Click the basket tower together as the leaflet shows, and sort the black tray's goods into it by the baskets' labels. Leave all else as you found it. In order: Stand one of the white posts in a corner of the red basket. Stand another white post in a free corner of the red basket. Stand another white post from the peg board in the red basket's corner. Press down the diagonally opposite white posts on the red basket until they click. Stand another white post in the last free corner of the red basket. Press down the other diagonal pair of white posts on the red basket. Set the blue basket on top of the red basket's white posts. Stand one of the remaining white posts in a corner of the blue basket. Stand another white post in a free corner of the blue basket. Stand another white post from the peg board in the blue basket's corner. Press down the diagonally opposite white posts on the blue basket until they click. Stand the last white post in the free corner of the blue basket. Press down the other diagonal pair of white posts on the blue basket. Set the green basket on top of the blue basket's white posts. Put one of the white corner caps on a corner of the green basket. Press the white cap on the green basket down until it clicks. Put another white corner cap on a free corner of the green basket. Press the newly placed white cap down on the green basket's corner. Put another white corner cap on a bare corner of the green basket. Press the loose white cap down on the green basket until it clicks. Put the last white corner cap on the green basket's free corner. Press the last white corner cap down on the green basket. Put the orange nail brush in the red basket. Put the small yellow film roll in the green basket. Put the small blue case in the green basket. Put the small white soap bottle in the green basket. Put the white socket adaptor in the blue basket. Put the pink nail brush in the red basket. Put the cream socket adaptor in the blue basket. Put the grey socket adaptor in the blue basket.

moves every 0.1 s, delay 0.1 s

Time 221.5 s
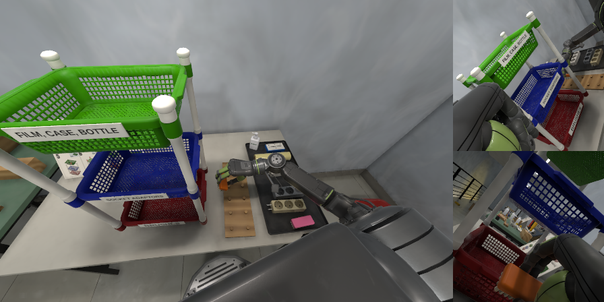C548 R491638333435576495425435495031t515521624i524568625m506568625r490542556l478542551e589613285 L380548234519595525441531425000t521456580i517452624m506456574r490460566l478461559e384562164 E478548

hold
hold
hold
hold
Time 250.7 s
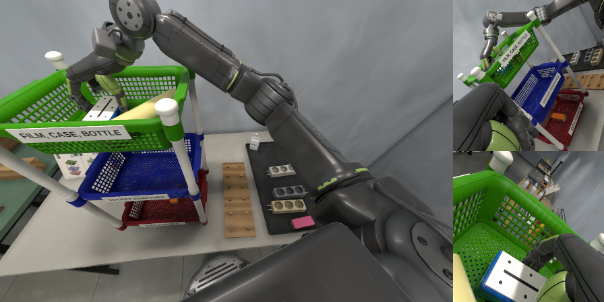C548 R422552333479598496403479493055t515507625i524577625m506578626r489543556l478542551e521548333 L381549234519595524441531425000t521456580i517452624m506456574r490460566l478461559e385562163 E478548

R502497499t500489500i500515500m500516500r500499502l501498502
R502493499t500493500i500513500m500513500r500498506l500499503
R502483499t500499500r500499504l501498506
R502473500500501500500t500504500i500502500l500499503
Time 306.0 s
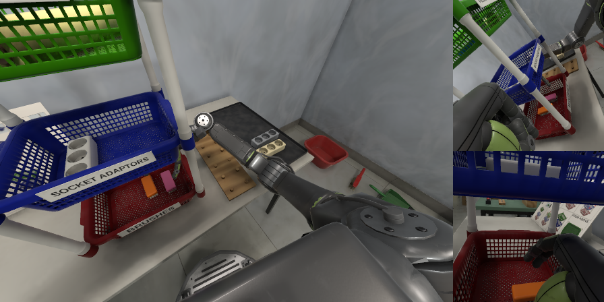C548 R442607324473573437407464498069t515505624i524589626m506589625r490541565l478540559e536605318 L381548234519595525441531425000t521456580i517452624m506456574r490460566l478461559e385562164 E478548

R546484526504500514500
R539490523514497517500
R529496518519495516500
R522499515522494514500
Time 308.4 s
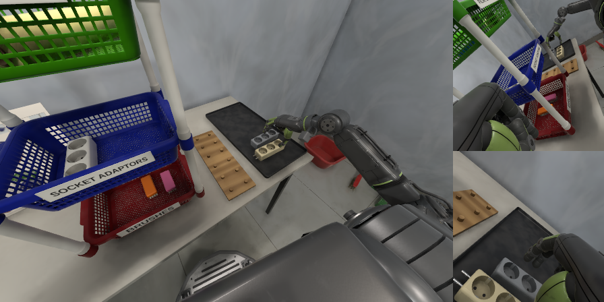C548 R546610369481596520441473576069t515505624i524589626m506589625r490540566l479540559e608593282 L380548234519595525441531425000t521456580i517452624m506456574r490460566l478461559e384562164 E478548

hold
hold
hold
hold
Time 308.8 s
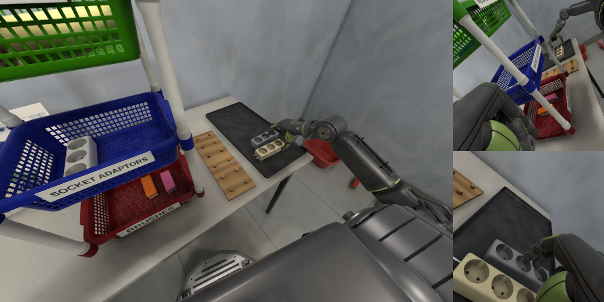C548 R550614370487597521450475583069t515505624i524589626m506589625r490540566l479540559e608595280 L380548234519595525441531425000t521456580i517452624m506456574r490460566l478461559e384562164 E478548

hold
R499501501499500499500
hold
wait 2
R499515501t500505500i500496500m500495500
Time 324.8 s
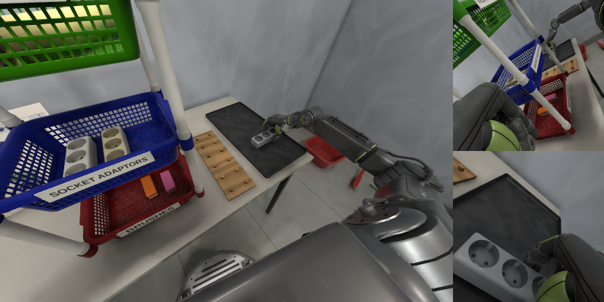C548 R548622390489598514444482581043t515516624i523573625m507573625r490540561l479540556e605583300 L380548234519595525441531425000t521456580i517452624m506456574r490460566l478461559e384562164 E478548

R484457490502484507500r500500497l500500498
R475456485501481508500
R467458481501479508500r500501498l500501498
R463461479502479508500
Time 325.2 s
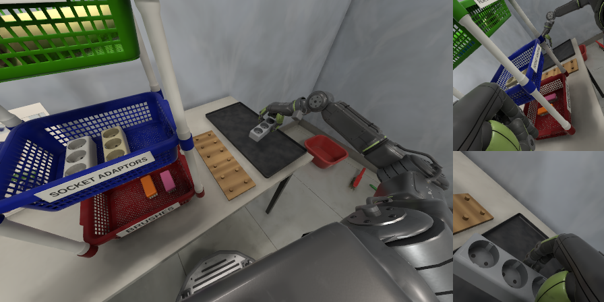C548 R538604385476596512428474564042t515516624i524573625m507573625r490540559l479540553e605579301 L380548234519595525441531425000t521456580i517452624m506456574r490460566l478461559e384562164 E478548

R462462478502480508500
R462463478501480509500t502522496r499501499l500501499
R462462478501479509500
R462461479502479508500
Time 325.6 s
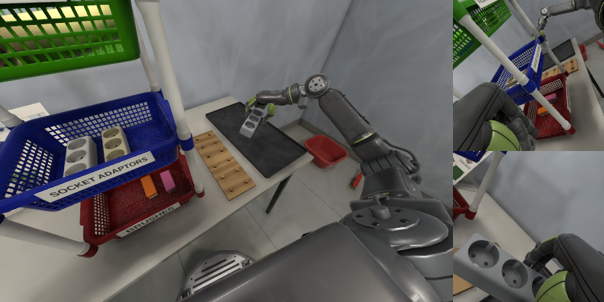C548 R521587375461592505416462538042t515516624i524573625m507573625r490541557l478541552e599582308 L380548234519595525441531425000t521456580i517452624m506456574r490460566l478461559e384562164 E478548

R463461480502480508500r500501499
R464460480501480509500
R464459480501480509500
R464458481501479508500
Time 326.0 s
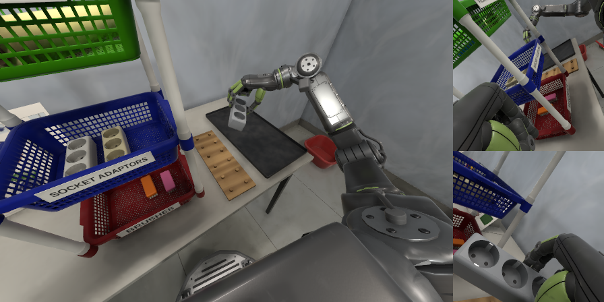C548 R504569365450586493414450509042t515516624i524573625m507573625r490542556l478542551e586583318 L380548234519595525441531425000t521456580i517452624m506456574r490460566l478461559e384562164 E478548

R465458482502479508500
R465458481502480509500
R465460480501480509500
R465464480501480508500
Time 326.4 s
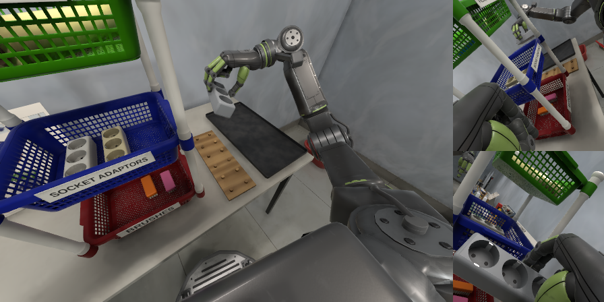C548 R487551356443580479422440481042t515516624i524573625m507573625r490542556l478542551e568578329 L380548234519595524441531425000t521456580i517452624m506456574r490460566l478461559e384562163 E478548

R466473481501482508500
R470484483501486506500e468491506
R483493490501492504500e484496502
R496497497
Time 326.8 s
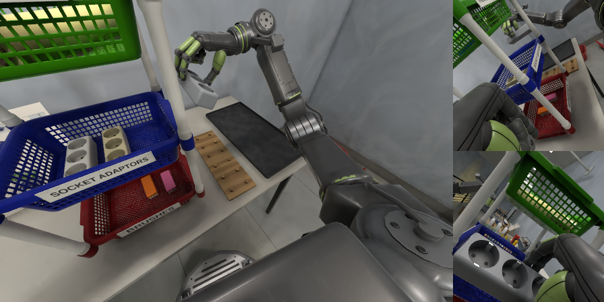C548 R473541348443575466436434462042t515516624i524573625m507573625r490542556l478542551e550572335 L380548234519595524441531425000t521456580i517452624m506456574r490460566l478461559e385562163 E478548

hold
hold
hold
hold
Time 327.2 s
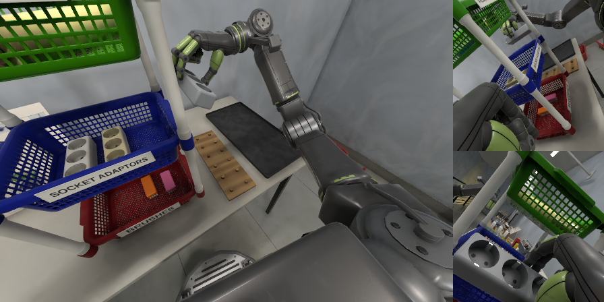C548 R473541347442574466437433462042t515516624i524573625m507573625r490542556l478542551e549571335 L380548234519595525441531425000t521456580i517452624m506456574r490460566l478461559e384562163 E478548

hold
R502499500
hold
R502499500
hold
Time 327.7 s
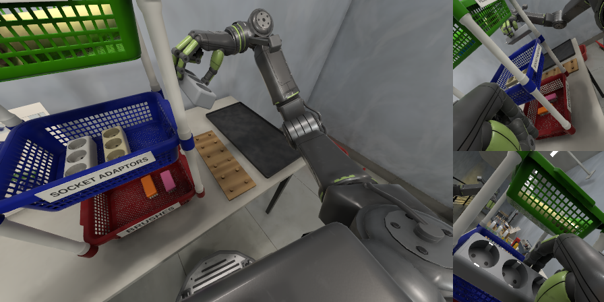C548 R473541348442574466437433462042t515516624i524573625m507573625r490542556l478542551e549571335 L380548234519595525441531425000t521456580i517452624m506456574r490460566l478461559e384562163 E478548

hold
R487499492494501503500
R472499484489502506500
R463501479486502507500
R459502476485503507500
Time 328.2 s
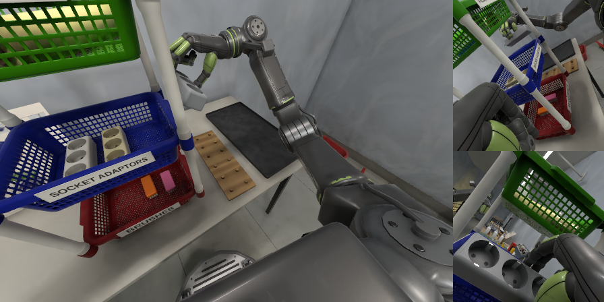C548 R466540344439569461439427468042t515516624i524573625m507573625r490542556l478542551e546575334 L380548234519595525441531425000t521456580i517452624m506456574r490460566l478461559e384562163 E478548

R458505475486502505500t503522496r500501499
R460508475490501501500e481514493
R463513476499500496500
R468517479507498491500
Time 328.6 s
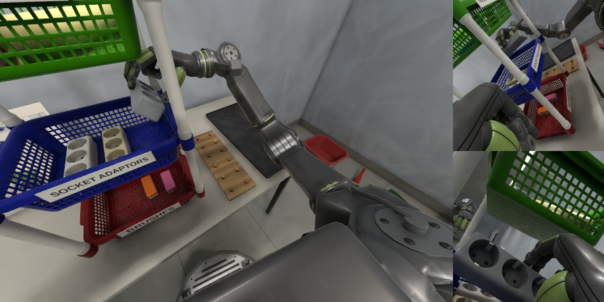C548 R447543333434556450443419485042t516515624i524573625m507573625r490543556l478542551e537585330 L380548234519595524441531425000t521456580i517452624m506456574r490460566l478461559e384562164 E478548

R478517486511496487500
R488515492514496485500
R496512497516497484500
R499512498516497483500
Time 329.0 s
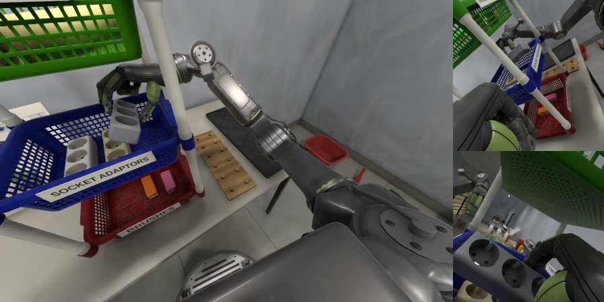C548 R437551326448574457430434471042t516515624i524573625m507573625r490543556l478542551e531578332 L380548234519595525441531425000t521456580i517452624m506456574r490460566l478461559e385562164 E478548

R500513499515497483500
R501515500515498483500
R502519501515498484500
R502523501514498485500
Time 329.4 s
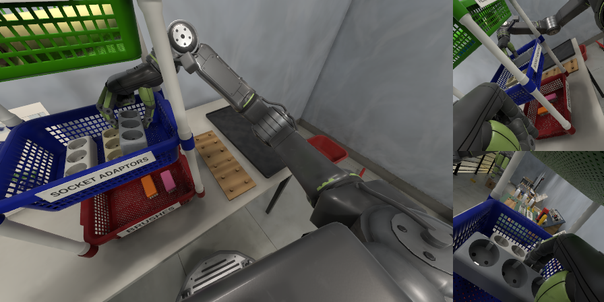C548 R437558327472593475419463455042t516516624i524573625m507573625r490543556l478542551e527566334 L381548234519595525441531425000t521456580i517452624m506456574r490460566l478461559e384562164 E478548

R502523500510499489500
R501519500506500494500
R501511500503500498500
hold
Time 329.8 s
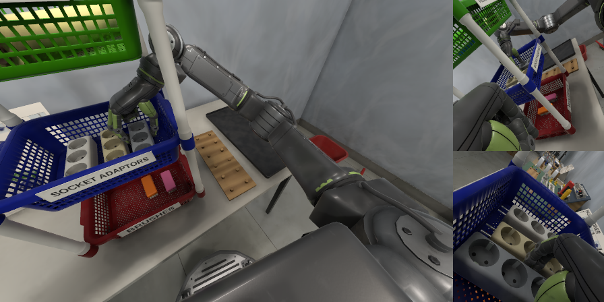C548 R438568327488599490415484450042t517515624i524573625m507572624r490543556l478542551e525563334 L381548234519595525441531425000t521456580i517452624m506456574r490460566l478461559e385562164 E478548

Rt500522496m499490498
hold
R501505501t500516498i499493499m499493499
R501503501t501505500i500498500m500497500
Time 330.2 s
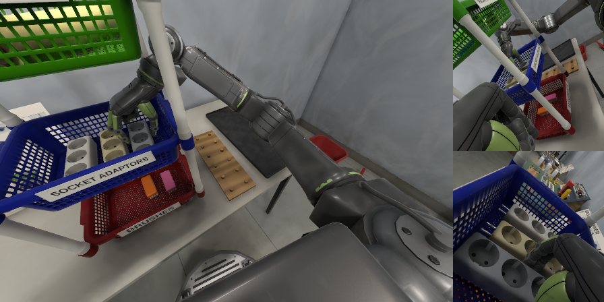C548 R438568327487599491415484449042t516516624i524573625m507573625r490543556l478542551e525563334 L380548234519595525441531425000t521456580i517452624m506456574r490460566l478461559e384562164 E478548

R501500501t501499500i500501500m500501500
R500499501t501497500i500503500m500503500
Rt500495500i500505500m500505500
R501498500t499486500i500516500m500517500r500498504l501498502
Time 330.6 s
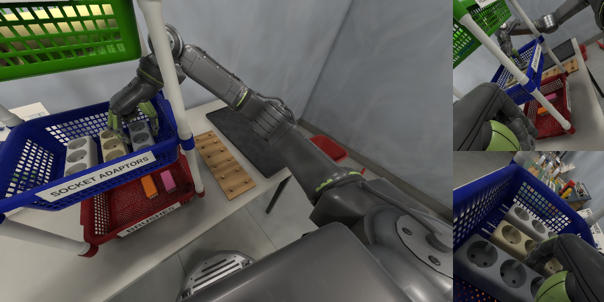C548 R438568328488599491415485449046t516513624i524575625m507574625r490543556l478542551e525563334 L380548234519595525441531425000t521456580i517452624m506456574r490460566l478461559e384562164 E478548

R501494499499500500500t499490500i500514500m500519500l501497503
R501485499494503501500t499495500m500514500r500498507l500498505
R502477499489507501500m500503500r500500504e502493501
R502476498483509502500m500498500r500500503l500499503e504498501
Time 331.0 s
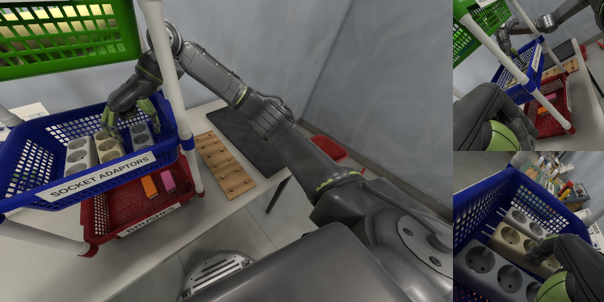C548 R438565327488598487414483451074t516503625i524590625m507593625r490541560l479539554e524561334 L381548234519595525441531425000t521456580i517452624m506456574r490460566l478461559e385562164 E478548

R502478498479511503500r500500502l501500502e506504501
R503482498478512503500r500500502e509510501
R504484498477513503500m500499500r500500502l500500502e511514501
R506485498477513503500r500500502e513518500
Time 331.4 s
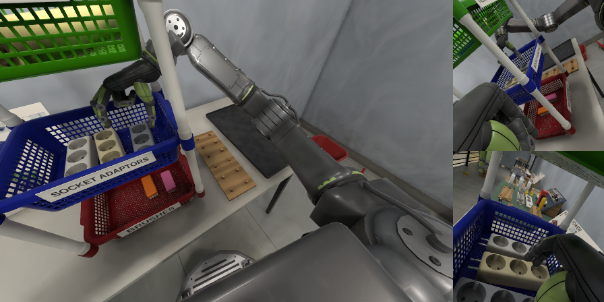C548 R438555325480590462409469473072t515503625i524590625m507591625r490541564l479539558e527562335 L381548234519595525441531425000t521456580i517452624m506456574r490460566l478461559e385562164 E478548

R509485499477512503500
R517484504478511504500r500499501
R525482510480510506500
R537482520490506509500
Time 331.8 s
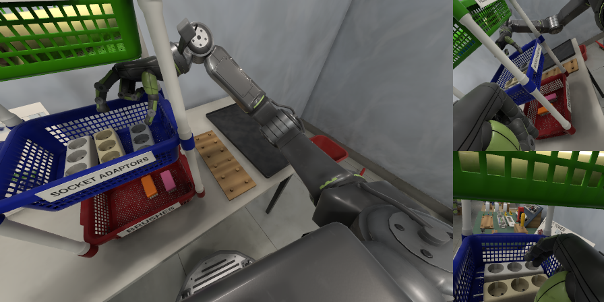C548 R442548325467571438408460503072t515503625i524590625m507590625r490541566l478538559e535571335 L381548234519595525441531425000t521456580i517452624m506456574r490460566l478461559e385562164 E478548

R544484528501501511500
R540489527512496512500
R530495522519493512500
R522498518522492511500
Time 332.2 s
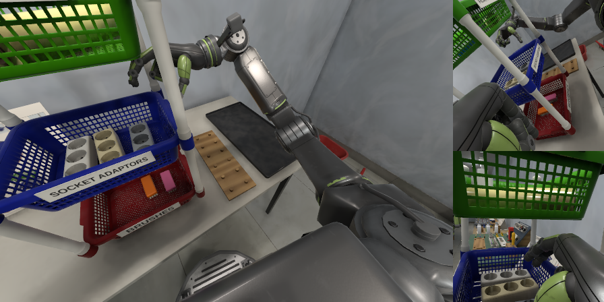C548 R458541335454564439416446506072t515503625i524590625m507590625r490540566l478538559e545575334 L380548234519595525441531425000t521456580i517452624m506456574r490460566l478461559e384562164 E478548

R518501515523492510500
R517502514523492511500
R518503515522493510500
R525504520517499505500e515494501
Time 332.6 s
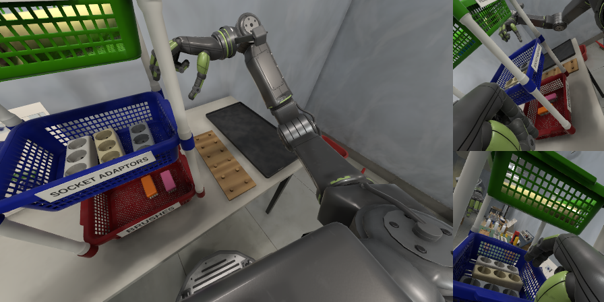C548 R466542343448574457427436476072t515503625i524590625m507590625r490540566l478538559e546573335 L380548234519595525441531425000t521456580i517452624m506456574r490460566l478461559e384562164 E478548

R534503525512506500500e526493500
R544494525507512496500e535490498
R549484521504517494500
R546483518503517493500
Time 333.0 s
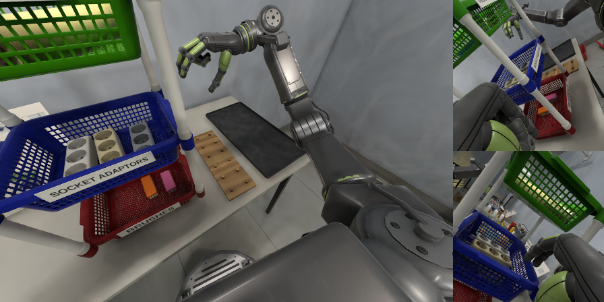C548 R480542353445580476426440469072t515503625i524590625m507590625r490540566l478538559e556570334 L380548234519595525441531425000t521456580i517452624m506456574r490460566l478461559e384562163 E478548

R537486515502515494500
R521492508501509497500
R507497503
hold
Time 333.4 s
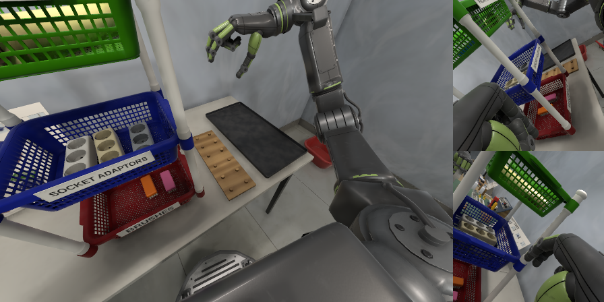C548 R496536360448585490417447484072t515503625i524590625m507590625r490540566l478538559e568564333 L380547234519595525441531425000t521456580i517452624m506456574r490460566l478461559e384562164 E478548

hold
hold
hold
hold
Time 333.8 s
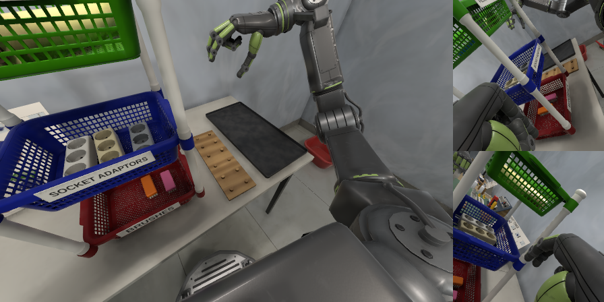C548 R496536360448585490417447484072t515503625i524590625m507590625r490540566l478538559e568564333 L380548234519595525441531425000t521456580i517452624m506456574r490460566l478461559e384562164 E478548

hold
hold
hold
hold
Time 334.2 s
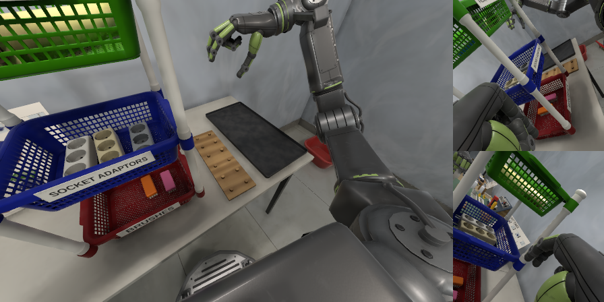C548 R496536360448585490417447484072t515503625i524590625m507590625r490540566l478538559e568564333 L380548234519595525441531425000t521456580i517452624m506456574r490460566l478461559e384562164 E478548

hold
hold
hold
hold
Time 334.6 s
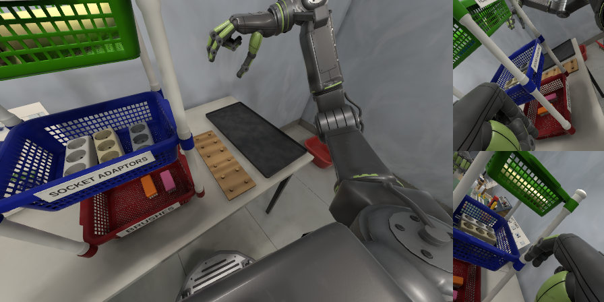C548 R496536360448585490417447484072t515503625i524590625m507590625r490540566l478538559e568564333 L380548234519595525441531425000t521456580i517452624m506456574r490460566l478461559e384562164 E478548

done
